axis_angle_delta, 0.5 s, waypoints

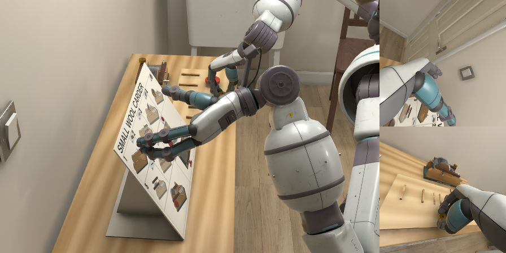R 636 22 43, 0 -1 -100, 100 -5 0, 16, tips 21 39 153, 34 75 154, 8 75 154. L 470 671 353, 98 13 -15, 18 -92 36, 119, tips 21 14 152, 30 -130 154, 6 -130 154. Base. Camera -31 1420 923, 41 -73 -55, -87 -50 0

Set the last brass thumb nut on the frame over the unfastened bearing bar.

right position: 7.3 -0.2 8.4; rotation: 0.02 -0.01 1.00 17.2; gripper: 0.1; thumb: 0.1 0.8 -0.2; index: -0.1 -0.4 -0.1; middle: 0.0 -0.3 -0.1
left position: 0.0 0.0 0.0
base: 0.0 0.0 0.0
